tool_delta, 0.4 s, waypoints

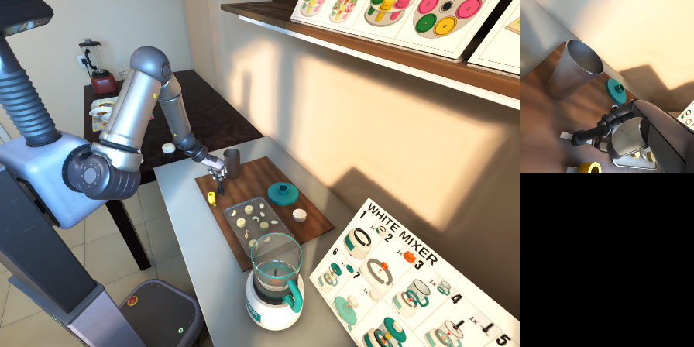R -165 635 776, 0 100 0, 100 0 1, 10, tips 13 25 104, 20 50 106, 6 46 105, -8 34 56. Base. Camera 726, 0 62 78, 100 1 0

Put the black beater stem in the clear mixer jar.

R500500496500500500490t501510498i499493498m499498498r500500496 B500500500
